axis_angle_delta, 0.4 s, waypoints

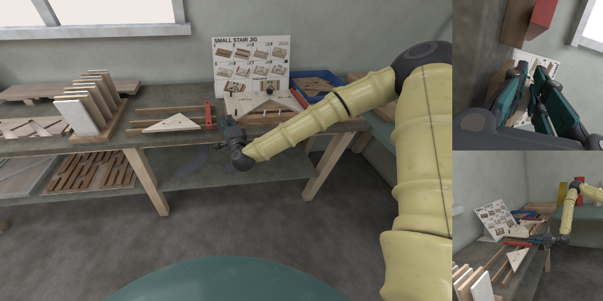R 774 -31 36, 98 21 2, -2 0 100, 12. Base. Head -2 45. Camera 132 -4 494, 71 -3 -71, -4 -100 0

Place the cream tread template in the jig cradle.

position: 0.0 0.0 0.1; rotation: 0.07 1.00 0.04 0.5; gripper: 2.6
base: 0.0 0.0 0.0
